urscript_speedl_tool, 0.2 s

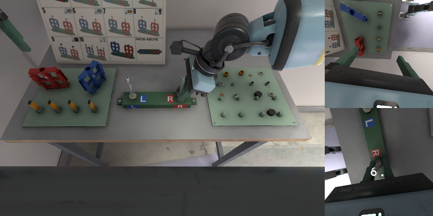R 58 393 279, -38 93 0, -1 0 100, 22. L -331 239 242, -1 100 -1, -17 -1 -99, 110. Base. Head 0 60. Camera 437, 0 87 50, 100 0 0

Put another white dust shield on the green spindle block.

speedl(in_tool([-0.001, 0.004, 0.007, 0.00, 0.00, 0.00]), a=5) # right
rq_move(215) # right
speedl(in_tool([0.000, 0.000, 0.000, 0.00, 0.00, 0.00]), a=5) # left
rq_move(0) # left
set_base([0.000, 0.000, 0.00])
set_head([0.00, 0.00])
